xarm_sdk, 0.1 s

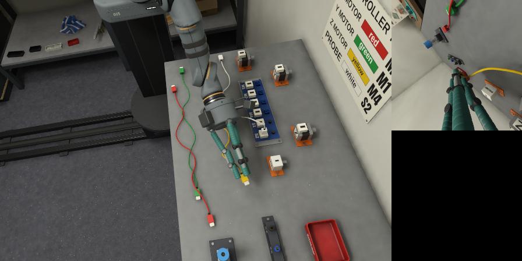R 812 308 79, 92 19 -35, -30 -23 -92, 19. Camera 1068 222 774, -51 -3 -86, 13 99 -11
arm.set_servo_cartesian([812.4, 308.3, 79.4, -110.8, -8.9, -74.6])
arm.set_gripper_position(125)

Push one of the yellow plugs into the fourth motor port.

arm.set_servo_cartesian([793.4, 314.0, 108.6, -116.4, -22.8, -60.7])
arm.set_gripper_position(46)
